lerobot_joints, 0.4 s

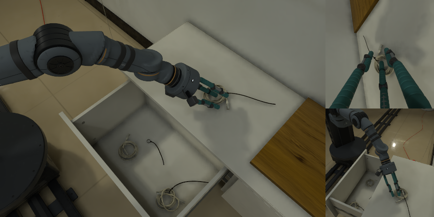R joints 36 -40 81 51 -100 17 -46, 893 -115 315, 75 -20 -63, -53 -75 -39, 41. Torso joints 379. Camera 595 -490 1000, 13 49 -86, 96 -29 -2
{"j1.pos": 36.2, "j2.pos": -40.5, "j3.pos": 81.1, "j4.pos": 51.1, "j5.pos": -100.1, "j6.pos": 17.1, "j7.pos": -45.8, "grip.pos": 32, "t1.pos": 378.7}

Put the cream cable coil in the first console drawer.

{"j1.pos": 35.0, "j2.pos": -38.8, "j3.pos": 84.8, "j4.pos": 47.0, "j5.pos": -100.8, "j6.pos": 16.8, "j7.pos": -45.3, "grip.pos": 23, "t1.pos": 378.7}
